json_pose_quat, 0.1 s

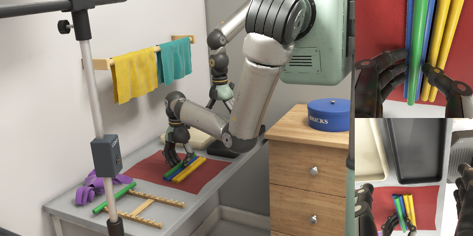R 463 -206 896, 1 0 -100, -100 0 -1, 126, tips 0 -75 145, 23 74 147, 0 74 147, -23 74 147. L 531 14 795, 4 0 -100, -100 -2 -4, 22, tips 0 22 145, 23 -19 147, 0 -18 146, -23 -19 147. Base. Camera -245 1092 1393, 55 -78 -31, -83 -55 -9
{"right": {"position": [0.463, -0.206, 0.896], "rotation": [0.004, -0.708, 0.706, -0.001], "gripper": 0.126, "thumb": [0.000, -0.075, 0.145], "index": [0.023, 0.074, 0.147], "middle": [0.000, 0.074, 0.147], "ring": [-0.023, 0.074, 0.147]}, "left": {"position": [0.531, 0.014, 0.795], "rotation": [0.013, -0.715, 0.699, -0.012], "gripper": 0.022, "thumb": [0.000, 0.022, 0.145], "index": [0.023, -0.019, 0.147], "middle": [0.000, -0.018, 0.146], "ring": [-0.023, -0.019, 0.147]}, "base": [0.000, 0.000, 0.000]}

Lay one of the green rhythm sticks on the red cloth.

{"left": {"position": [0.532, 0.016, 0.808], "gripper": 0.026, "thumb": [0.000, 0.023, 0.145], "index": [0.023, -0.020, 0.147], "middle": [0.000, -0.020, 0.146], "ring": [-0.023, -0.021, 0.147]}}
